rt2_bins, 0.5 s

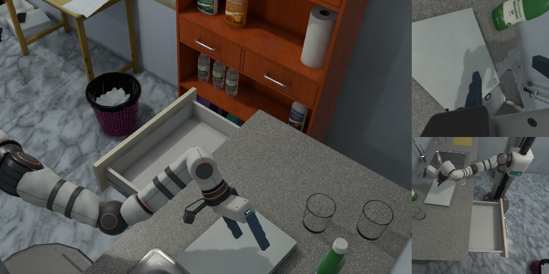R 331 -676 1029, -1 -59 -80, -16 -79 59, 96. Camera -204 -977 2035, 54 42 -73, 63 -78 2

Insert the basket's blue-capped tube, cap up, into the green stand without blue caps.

0 147 142 116 110 145 126 0
